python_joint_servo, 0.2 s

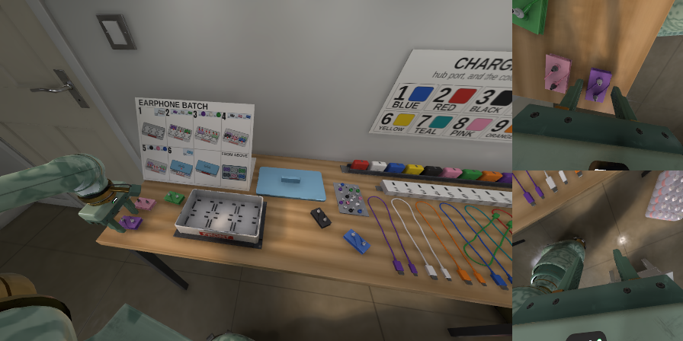R joints 121 107 -96 135 139 -127 73, 305 -440 932, 1 -1 -100, 0 -100 1, 56. L joints 119 108 -124 123 102 -92 -31, 312 489 785, 0 1 -100, -97 -23 0, 52. Torso joints 224. Base. Camera 194 28 1260, 67 24 -70, 34 -94 0
right.servo_j([2.117, 1.875, -1.667, 2.363, 2.423, -2.211, 1.281])
right.gripper.move(0.056)
left.servo_j([2.082, 1.881, -2.166, 2.140, 1.787, -1.607, -0.546])
left.gripper.move(0.052)
torso.move(0.224)
base.move(0.000, 0.000, 0.000)

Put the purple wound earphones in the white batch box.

right.servo_j([2.117, 1.875, -1.668, 2.363, 2.423, -2.210, 1.281])
left.servo_j([2.076, 1.876, -2.186, 2.135, 1.763, -1.575, -0.555])
